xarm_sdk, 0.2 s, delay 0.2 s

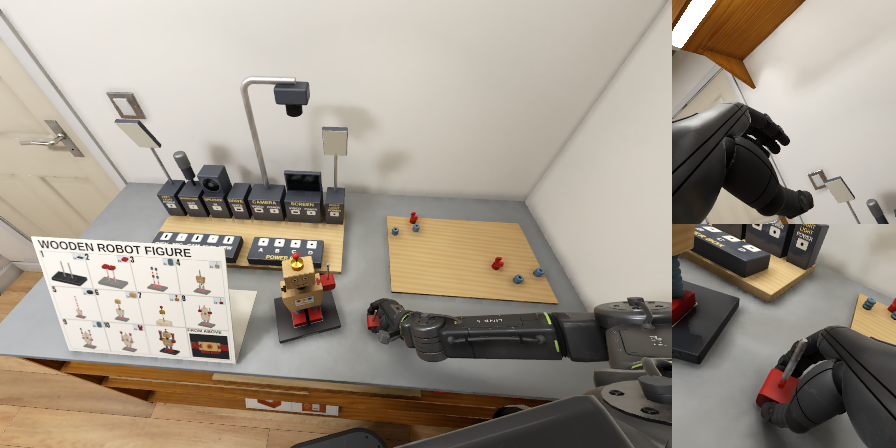R 382 -172 850, 7 39 -92, 99 -16 0, 25, tips 13 20 104, 20 57 105, 5 57 105, -8 34 48, -18 34 43. L 461 362 1371, 78 -19 -59, -62 -13 -77, 50, tips 13 -8 104, 17 -71 106, 3 -70 105, -11 -71 102, -23 -72 92. Base. Head -12 48. Camera 129 -16 1540, 65 -14 -74, -21 -98 0
right.set_servo_cartesian([382.1, -171.9, 850.2, 179.7, -23.1, 80.6])
right.set_gripper_position(260)
right.move_thumb(12.7, 19.9, 104.1)
right.move_index(19.7, 57.1, 105.1)
right.move_middle(4.9, 57.2, 104.9)
right.move_ring(-8.1, 34.2, 47.9)
right.move_little(-18.0, 33.9, 43.4)
left.set_servo_cartesian([461.1, 361.9, 1370.9, -127.5, -12.6, -94.0])
left.set_gripper_position(523)
left.move_thumb(12.5, -8.1, 104.3)
left.move_index(17.4, -70.7, 105.6)
left.move_middle(3.2, -69.8, 104.8)
left.move_ring(-10.6, -70.7, 102.2)
left.move_little(-23.1, -72.0, 91.7)
base.move(0.0, 0.0, 0.0)
head.move(-12.4, 48.0)

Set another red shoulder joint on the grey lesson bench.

right.set_servo_cartesian([382.4, -172.5, 847.5, 179.7, -23.1, 80.6])
right.set_gripper_position(105)
right.move_thumb(14.7, 42.5, 97.1)
right.move_index(18.5, 45.6, 102.0)
right.move_middle(4.6, 47.1, 101.1)
right.move_ring(-8.2, 33.9, 48.4)
right.move_little(-17.7, 33.9, 43.4)
left.set_servo_cartesian([461.0, 362.0, 1370.9, -127.5, -12.6, -94.0])
left.set_gripper_position(638)
left.move_thumb(12.6, -1.1, 105.3)
left.move_index(18.4, -79.7, 106.6)
left.move_middle(4.2, -75.8, 105.8)
left.move_ring(-10.6, -57.7, 98.2)
left.move_little(-22.1, -67.0, 92.7)
